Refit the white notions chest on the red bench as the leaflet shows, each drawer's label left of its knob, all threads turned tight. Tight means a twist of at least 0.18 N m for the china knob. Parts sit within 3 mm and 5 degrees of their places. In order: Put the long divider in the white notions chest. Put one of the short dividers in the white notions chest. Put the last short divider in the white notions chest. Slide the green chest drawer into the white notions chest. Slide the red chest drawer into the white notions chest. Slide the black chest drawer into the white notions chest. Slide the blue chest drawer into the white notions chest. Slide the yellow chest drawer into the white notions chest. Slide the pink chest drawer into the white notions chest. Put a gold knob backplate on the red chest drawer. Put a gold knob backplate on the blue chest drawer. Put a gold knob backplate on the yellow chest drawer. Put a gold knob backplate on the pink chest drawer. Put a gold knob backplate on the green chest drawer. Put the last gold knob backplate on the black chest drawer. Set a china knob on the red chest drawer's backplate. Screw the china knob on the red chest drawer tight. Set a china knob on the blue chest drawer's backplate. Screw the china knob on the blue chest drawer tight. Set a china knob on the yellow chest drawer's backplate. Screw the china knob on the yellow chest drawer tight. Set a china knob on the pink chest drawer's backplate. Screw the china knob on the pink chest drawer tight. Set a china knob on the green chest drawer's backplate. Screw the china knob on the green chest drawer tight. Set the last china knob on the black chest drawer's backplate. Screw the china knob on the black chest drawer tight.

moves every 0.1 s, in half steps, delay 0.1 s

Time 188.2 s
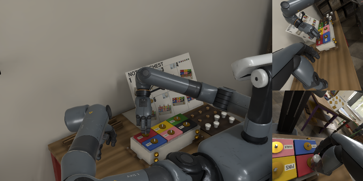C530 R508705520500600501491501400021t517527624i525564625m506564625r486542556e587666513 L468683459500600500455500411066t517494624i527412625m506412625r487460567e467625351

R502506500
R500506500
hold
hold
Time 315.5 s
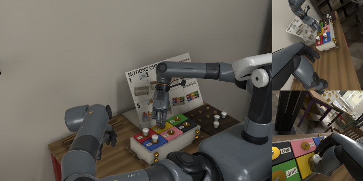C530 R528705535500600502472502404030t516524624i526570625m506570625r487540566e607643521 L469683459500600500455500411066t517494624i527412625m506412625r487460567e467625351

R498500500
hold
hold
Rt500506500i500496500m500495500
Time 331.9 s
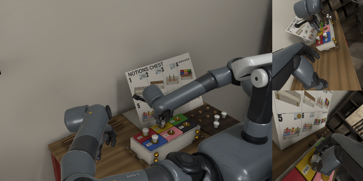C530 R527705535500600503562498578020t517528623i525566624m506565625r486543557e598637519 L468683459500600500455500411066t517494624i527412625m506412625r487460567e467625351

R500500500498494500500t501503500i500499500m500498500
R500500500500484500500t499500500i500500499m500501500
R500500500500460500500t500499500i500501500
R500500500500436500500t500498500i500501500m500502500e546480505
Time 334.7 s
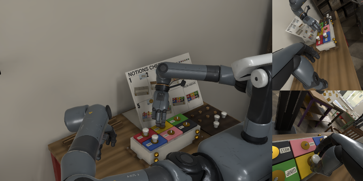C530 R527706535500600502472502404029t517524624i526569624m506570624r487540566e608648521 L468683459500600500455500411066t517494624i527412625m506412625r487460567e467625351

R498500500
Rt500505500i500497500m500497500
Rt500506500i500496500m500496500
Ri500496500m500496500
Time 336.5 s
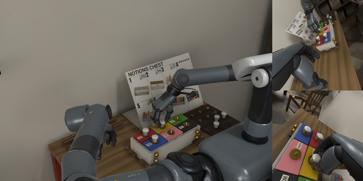C530 R528706536501600503406502466021t516529623i525567624m506566624r487541559e631638519 L468683459500600500455500411066t517494624i527412625m506412625r487460567e467625351

R500500500500568502500r500501498
R498500498500568502500e512482492
R498500498500568502500
R498500500500574502500
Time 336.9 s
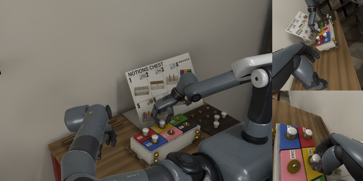C530 R527705535501600503402500518021t516529623i525567624m506566624r486543557e635631517 L468683459500600500455500411066t517494624i527412625m506412625r487460567e467625351

R498500500500586500500
R498500500500594500500
R496500502502596500500e442512514
R496500502502598500500
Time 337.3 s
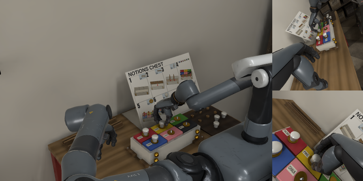C530 R527706535501600502431499572021t516529623i525567624m506566624r486543557e632635519 L469683459500600500455500411066t517494624i527412625m506412625r487460567e467625351

R496500502502598500500
R498500504500598500500e412512505
R500500504500598498500
R502500502500598498500t505509498
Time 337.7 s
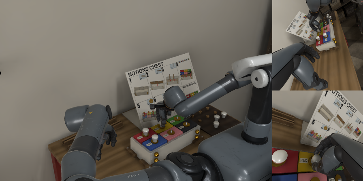C530 R527705535499600502496498600021t515529623i525565624m506566624r486543557e616637521 L468683459500600500455500411066t517494624i527412625m506412625r487460567e467625351

R502500502500598498500e418508489
R502500500500578498500e432488486
R502500498500538498500t503507499i500499500m500495499
hold
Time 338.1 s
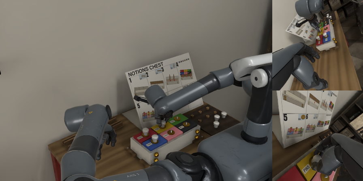C530 R526705535499600502559498581021t516529623i525565624m506567624r486543557e599638519 L468683459500600500455500411066t517494624i527412625m506412625r487460567e467625351

R502500498t503508498m500494498
hold
Rt502507498m500495498
R500500500500496500500t501503500i500499500m500498500
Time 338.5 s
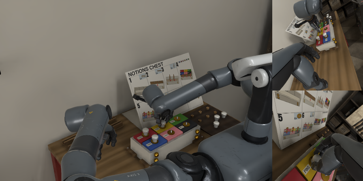C530 R527705535500600502562498578021t517529623i525565624m506567624r486543557e598638519 L468683459500600500455500411066t517494624i527412625m506412625r487460567e467625351

R500498500500488500500t500499500i500501500m500501500
R500498500500468500500t500499500
R500500500500444500500t500498500i500502500m500502500e538484505
R502500500500422500500t500498500i500502500m500503500
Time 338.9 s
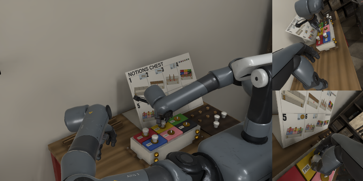C530 R526705535500600502552498585023t517528624i525566625m506568625r486543557e601637519 L468683459500600500455500411066t517494624i527412625m506412625r487460567e467625351

R502498500500406500500t500498500i500502500
R502500498500398500500t500498500m500501500e594488503
R502500498500394500500m500499500
R502500500498394500500m500499500r500499504e592492491
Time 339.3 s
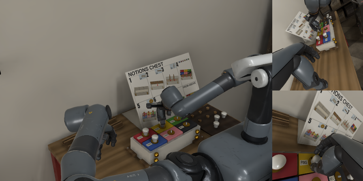C530 R527705535500600502487498599028t517525624i525569625m506571625r486543557e617634520 L468683459500600500455500411066t517494624i527412625m506412625r487460567e467625351

R500498500498396500500t500499500i500501500r500498506
R500498500500426502500r500498507
Rr500499505
R500500502500494502500r500500504
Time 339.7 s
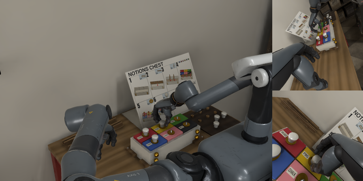C530 R527705535501600503426499567029t517524624i526569625m506570625r487541562e632633518 L468683459500600500455500411066t517494624i527412625m506412625r487460567e467625351

hold
hold
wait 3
R502498500
hold
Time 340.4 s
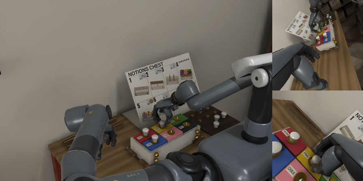C530 R527705535500600503424498565029t517524624i526570625m506570625r487541566e633633518 L468683459500600500455500411066t517494624i527412625m506412625r487460567e467625351

hold
hold
Rt500504500i500496500m500496500
Rt500505500i500495500m500495500
Rt500505500m500495500
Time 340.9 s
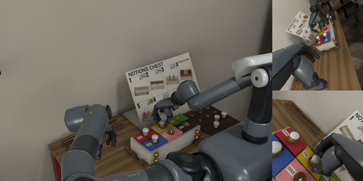C530 R527705535500600503424498565028t517525624i526569625m506569625r487541566e633633518 L468683459500600500455500411066t517494624i527412625m506412625r487460567e467625351

Rt500499500i500495500m500495500
Rt500503499i500499499m500499499
Rt501515496i500494498m500494497r500500499
Rt503527491i499490496m500490495r500500497
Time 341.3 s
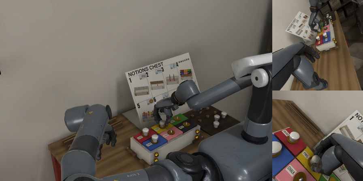C530 R527705535500600503424498565023t517525624i525564625m506565625r487541566e633633518 L468683459500600500455500411066t517494624i527412625m506412625r487460567e467625351

R500500500t503531489i499487496m500486494
R500500500500502500500t503529489r500500497e496494500
R500500500498506500500i499486496r500500497
R500500500498514500500t504528489
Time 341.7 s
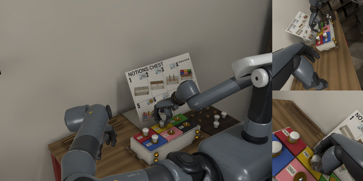C530 R527705535500600503424498565019t516529623i525564624m506565624r487541563e633632518 L468683459500600500455500411066t517494624i527412625m506412625r487460567e467625351

R500502500500528500500r500500497
R500502500500540500500
R500500502500546498500t506528489i499488496r500501497
R502502502500548498500e462496505
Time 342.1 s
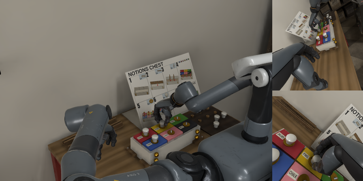C530 R527705535500600502438498579019t514529623i525563624m506565624r487541560e630633519 L468683459500600500455500411066t517494624i527412625m506412625r487460567e467625351

R502502502500548500500
R502502502500546500500t509528489r500501498
R502502502500546500500
R502502502500546498500
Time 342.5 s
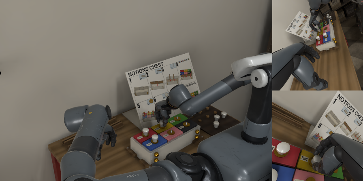C530 R527705535500600502469498595019t513529623i525562624m506566624r487542557e622633520 L468683459500600500455500411066t517494624i527412625m506412625r487460567e467625351

R504502502500546498500
R504502500500542500500t511528489m500484493
R504502500500524500500
hold
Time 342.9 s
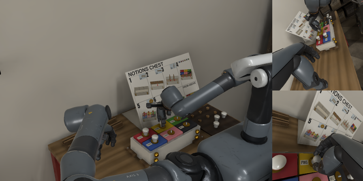C530 R526705535500600502501498600018t512529623i525562624m506566625r486542556e614635521 L468683459500600500455500411066t517494624i527412625m506412625r487460567e467625351

hold
Rt513528489
hold
R504502500498494498500t507515496i499494498m500491497
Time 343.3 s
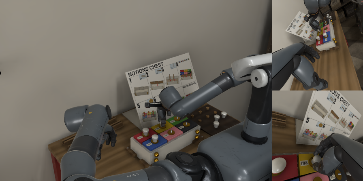C530 R526705535500600503504497600018t512529623i525562624m506566624r486542556e613635521 L468683459500600500455500411066t517494624i527412625m506412625r487460567e467625351

R504500500498480500500t499500500i500499500m500499500e516492499
R502500500498468500500t499499500i500501500m500501500
R502502500500464500500t500499500i500502500m500502500
R500502500500472500500t500500499i500503500m500502500
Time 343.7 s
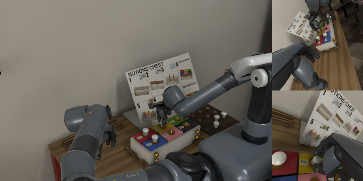C530 R527705535500600502487498599022t512526623i525563624m506567625r486542556e616634520 L468683459500600500455500411066t517494624i527412625m506412625r487460567e467625351

R498500500500486500500t500499499i500503500m500503500 L500500500
R498500500500494500500t501496500i501506500m500504500r500499504
Rt503496501m500502500r500498506
Rt504497501r500498508
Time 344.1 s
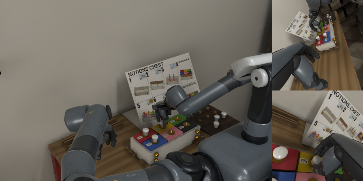C530 R527705535500600502477498597030t513523623i525568624m506571625r487542558e619634520 L468683459500600500455500411066t517494624i527412625m506412625r487460567e467625351

R502482500500498500500t503495501i501506501m500504500
R506452502500496500500t502497500r500500504
R528444511500484500500
R561464522500466500500e597478479
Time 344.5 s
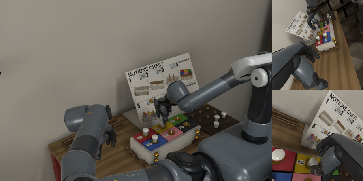C530 R528699535500600502474498597039t517519624i526574625m506574625r487540565e621632520 L468683459500600500455500411066t517494624i527412625m506412625r487460567e467625351

R587482533500456500500r500500501e625480464
R597494535498452500500
R595498535498450500500
R593500535500448500500
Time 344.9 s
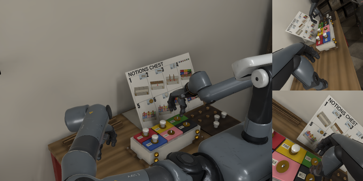C530 R547695542500600502444499583040t517519623i526575625m506575625r487540567e646628512 L469683459500600500455500411066t517494624i527412625m506412625r487460567e467625351

R593500535500448498500
R595500535498450498500 L500500500
R593500537498450498500 L500500500
R589500537500450498500
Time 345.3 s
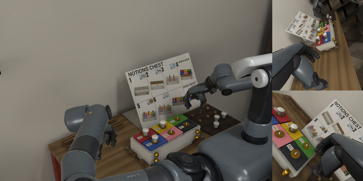C530 R568695549501600501417500556040t517519623i526575625m506575625r487540567e665627498 L468683459500600500455500411066t517494624i527412625m506412625r487460567e467625351

R591498535500450498500
R593498533500450498500
R587508531500450500500
R577528528498454500500
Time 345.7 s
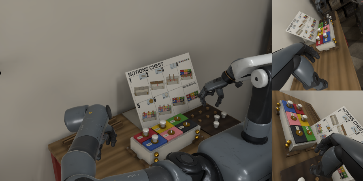C530 R589695556501600503402500522040t517519623i526575625m506575625r487540567e671627490 L468683459500600500455500411066t517494624i527412625m506412625r487460567e467625351

R555554522498466500500
R526578511 L500500502
R506584500500496498500
R500566498e483504521
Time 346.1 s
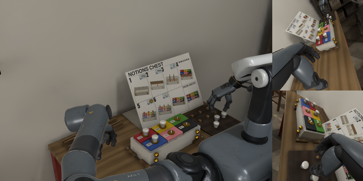C530 R599709560500600502400500503040t517519623i526575625m506575625r487540567e669628494 L468683459500600500455500411066t517494624i527412625m506412625r487460567e467625351

R500544498
hold
R500506498
hold
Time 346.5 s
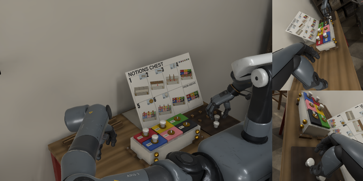C530 R599717559501600502400501502040t517519623i526575625m506575625r487540567e667629497 L468683459500600500455500411066t517494624i527412625m506412625r487460567e467625351

hold
R500520500
R500542502
R500548502
R500540502498500502500
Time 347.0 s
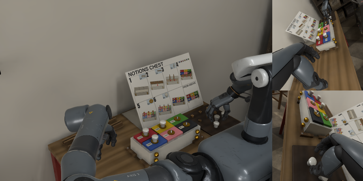C530 R599721559501600502400501502040t517519623i526575625m506575625r487540567e666630498 L468683459500600500455500411066t517494624i527412625m506412625r487460567e467625351

R500524500
hold
hold
hold
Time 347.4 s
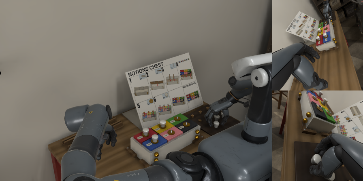C530 R599727560500600501400500502040t517519623i526575625m506575625r487540567e664632501 L468683459500600500455500411066t517494624i527412625m506412625r487460567e467625351

hold
Rt500503500i500496500m500497500
Rt500505500i499494500m500495500
Rm500495500
Rt500504500i499494500m500495500
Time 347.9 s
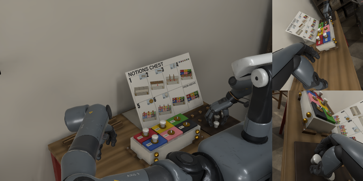C530 R599727560500600502400500502035t517521623i526572625m506573625r487540567e664632501 L468683459500600500455500411066t517494624i527412625m506412625r487460567e467625351

Rt500504500i499494500m500495500
Ri499494500m500494500
Rt500504500i499493500m500494500
Rt500499500i500498500m500494500
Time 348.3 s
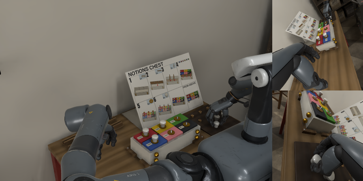C530 R599727560500600502400500502024t517525624i525565625m506566625r487540567e664632501 L468683459500600500455500411066t517494624i527412625m506412625r487460567e467625351

Rm500497500
Rt500505499i500496499m500499499r500500499
Rt501510498i500495498m500499498r500500497
Rt500508499m500499499
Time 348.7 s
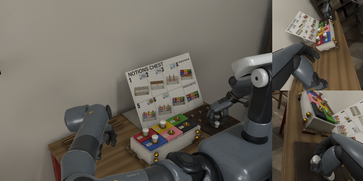C530 R599727560500600502400500502022t517524624i525563625m506562625r487540567e664632501 L468683459500600500455500411066t517494624i527412625m506412625r487460567e467625351

Rm500498499r500500497
Rt501507499i500495499r500500497
Rm500497499r500500497
hold
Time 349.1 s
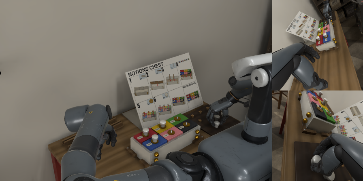C530 R599727560500600502400500502021t516525624i525562625m506563624r487540563e664632501 L468683459500600500455500411066t517494624i527412625m506412625r487460567e467625351

Rr500501498
R500496500t501508498r500501498
R500474500
R500448502r500501498
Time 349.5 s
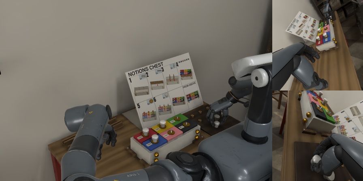C530 R599727560501600501400500502021t517525624i525562625m506563624r487541560e664632501 L468683459500600500455500411066t517494624i527412625m506412625r487460567e467625351

R500426500i500494498
R502412500502498498500
R502410500m500497499
R498410500t501509498
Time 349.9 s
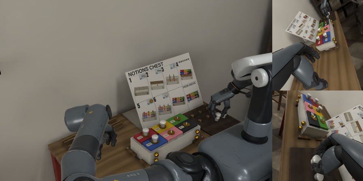C530 R599712560501600502400501502021t517525623i525562625m506563624r487542558e668628495 L468683459500600500455500411066t517494624i527412625m506412625r487460567e467625351

R488412494498494500500r500501499
R476420485498484500500
R449450468500466498500t502509498
R421482452500450500500
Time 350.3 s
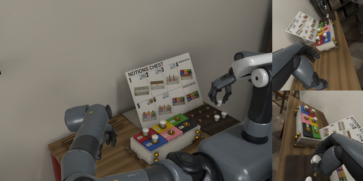C530 R596693558500600502400501496021t516526623i525562625m506563624r486543557e670626492 L468683459500600500455500411066t517494624i527412625m506412625r487460567e467625351

R406498443498444500500e446488548
R406502443498442500500
R408500443498442500500
R412502441498444500500
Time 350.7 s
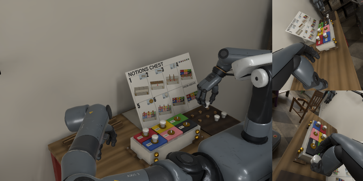C530 R577690547500600502410501457020t517526623i525562625m506563624r486543557e659624502 L468683459500600500455500411066t517494624i527412625m506412625r487460567e467625351

R412500443498444500500
R410500443498442500500e409500543
R408500443498442500500e397500539
R410502445500444502500e397506531
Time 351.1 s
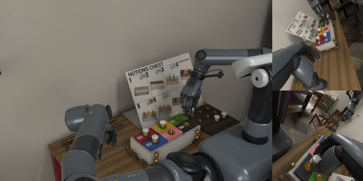C530 R556691535501600501437501422020t517526623i525562625m506563624r486543557e641625513 L469683459499600500455500411066t517494624i527412625m506412625r487460567e467625351

R420520449500450502500e405516523
R435540458500460500500e413524517
R465550475498478500500e448524510
R490550492500492502500
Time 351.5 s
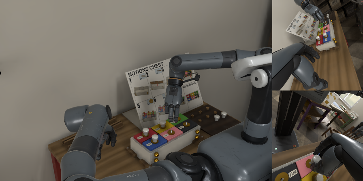C530 R538695525501600501471501404020t517526623i525562625m506563624r486543557e620628519 L468683459500600500455500411066t517494624i527412625m506412625r487460567e467625351

R500532500
hold
hold
hold
